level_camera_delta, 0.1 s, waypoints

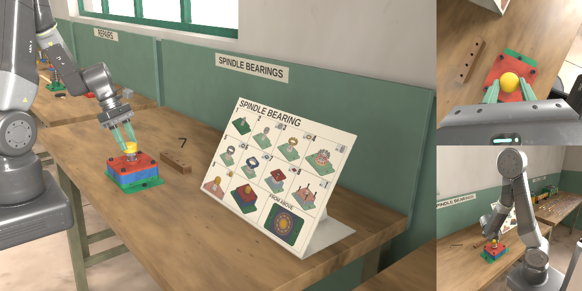R -290 459 1193, 35 92 -16, -42 0 -91, 43. Base. Camera 576, -1 37 93, 100 2 0

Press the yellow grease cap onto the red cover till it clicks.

R502509500500502500490 B500500500
